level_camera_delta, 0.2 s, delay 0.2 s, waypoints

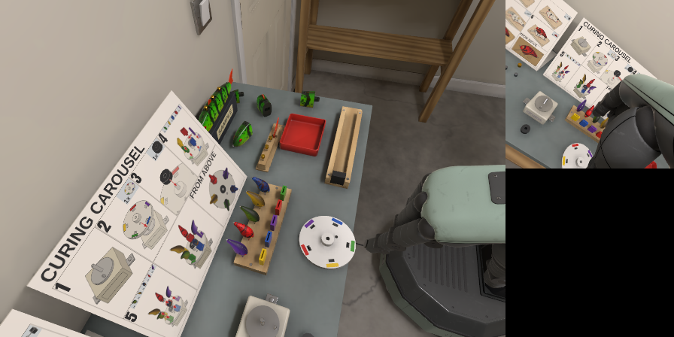R 190 362 125, 0 100 0, -95 0 32, 81, tips 20 -13 147, 20 121 150, 8 53 96, -13 48 84. Base. Camera 669, -5 80 59, 100 6 0

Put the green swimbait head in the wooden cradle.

R493505513500500500494t500505501i500495500m500500495r500500497
